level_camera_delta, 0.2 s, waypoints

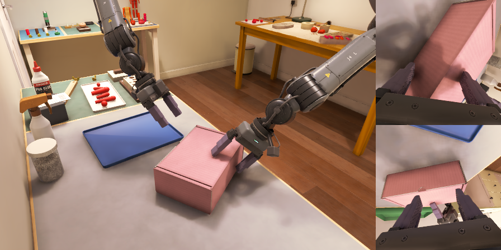R -59 432 752, 56 76 -32, 49 0 87, 70. L 119 508 627, -64 77 -3, -77 -64 -3, 94. Base. Camera 580, 0 52 85, 100 0 0

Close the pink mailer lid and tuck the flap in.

R493496504500500500500 L502505501500500499500 B500500500
